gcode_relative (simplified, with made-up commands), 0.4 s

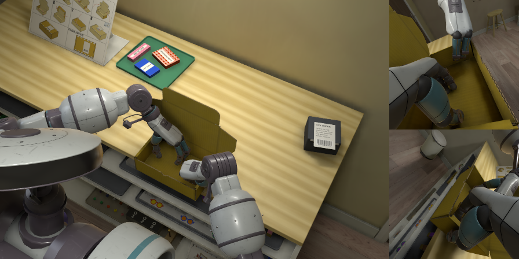R 583 -66 860, 35 -14 -93, 1 99 -14, 7, tips 23 40 153, 29 68 152, 5 67 152. L 626 91 845, -13 -7 -99, -19 98 -4, 52, tips 21 -22 153, 30 -94 154, 6 -95 155. Base. Camera -182 -436 2206, 55 29 -78, 50 -87 3

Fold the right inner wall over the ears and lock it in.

T1 G91 G1 X-0.3 Y0.8 Z-8.1 A-9.3 B0.2 C-0.2 S0.0
T1 M100 (thumb) 0.8 -1.2 -0.4
T1 M100 (index) -0.1 -2.2 -1.8
T1 M100 (middle) -0.4 1.3 0.5
T2 G91 G1 X0.0 Y0.0 Z0.0 A0.0 B0.0 C0.0 S55.8
